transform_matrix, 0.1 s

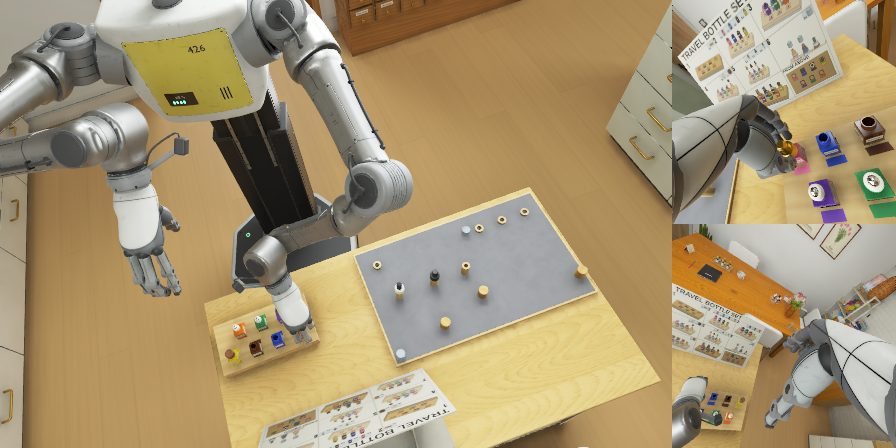R 562 10 548, 0 0 -100, 100 0 0, 104, tips 9 -10 133, 25 112 135, 7 113 135, -11 113 131. L 555 133 86, 0 -2 -100, -88 -48 1, 27, tips 15 -29 134, 26 -72 135, 7 -73 135, -11 -44 69. Base. Camera 951 365 1253, -51 -9 -86, 5 99 -13
right matrix: 0.000 1.000 -0.002 0.562 1.000 0.000 -0.002 0.010 -0.002 -0.002 -1.000 0.548; gripper: 0.104; thumb: 0.009 -0.010 0.133; index: 0.025 0.112 0.135; middle: 0.007 0.113 0.135; ring: -0.011 0.113 0.131
left matrix: 0.479 -0.878 0.003 0.555 -0.878 -0.479 -0.020 0.133 0.019 0.007 -1.000 0.086; gripper: 0.027; thumb: 0.015 -0.029 0.134; index: 0.026 -0.072 0.135; middle: 0.007 -0.073 0.135; ring: -0.011 -0.044 0.069
base: 0.000 0.000 0.000

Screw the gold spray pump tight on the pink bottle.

left matrix: 0.763 -0.647 0.000 0.554 -0.647 -0.763 0.000 0.132 0.000 0.000 -1.000 0.086; gripper: 0.016; thumb: 0.016 -0.035 0.134; index: 0.026 -0.067 0.135; middle: 0.007 -0.067 0.135; ring: -0.011 -0.044 0.071
